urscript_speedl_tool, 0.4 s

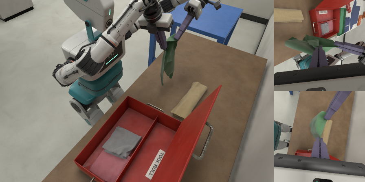R 124 508 700, 35 92 17, 84 -22 -50, 2. L 199 515 782, -50 74 -45, -39 -66 -64, 3. Base. Camera 904, 0 76 65, 100 -1 0

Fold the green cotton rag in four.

speedl(in_tool([0.019, 0.041, -0.049, -0.44, -0.43, 0.01]), a=5) # right
rq_move(255) # right
speedl(in_tool([0.012, 0.005, -0.002, -0.10, 0.09, -0.30]), a=5) # left
rq_move(255) # left
set_base([0.000, 0.000, 0.000])
